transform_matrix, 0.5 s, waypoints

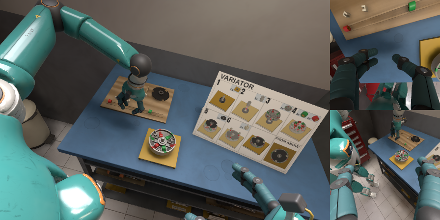R 403 -97 330, -25 83 -50, 97 25 -5, 126, tips 0 -75 146, 12 74 147, -12 74 147. L 365 350 108, -11 15 -98, 57 -80 -18, 29, tips 0 24 145, 12 -23 147, -12 -22 147. Base. Camera 217 -133 687, 37 55 -75, 90 -41 14
right matrix: -0.084 0.966 -0.246 0.403 0.498 0.254 0.829 -0.097 0.863 -0.053 -0.502 0.330; gripper: 0.126; thumb: 0.000 -0.075 0.146; index: 0.012 0.074 0.147; middle: -0.012 0.074 0.147
left matrix: 0.815 0.568 -0.111 0.365 0.579 -0.802 0.146 0.350 -0.006 -0.184 -0.983 0.108; gripper: 0.029; thumb: 0.000 0.024 0.145; index: 0.012 -0.023 0.147; middle: -0.012 -0.022 0.147
base: 0.000 0.000 0.000

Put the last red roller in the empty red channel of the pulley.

right matrix: -0.084 0.966 -0.246 0.403 0.499 0.254 0.828 -0.097 0.862 -0.053 -0.503 0.330
left matrix: 0.863 0.479 0.164 0.321 0.425 -0.861 0.280 0.488 0.275 -0.172 -0.946 0.074; middle: -0.012 -0.023 0.147
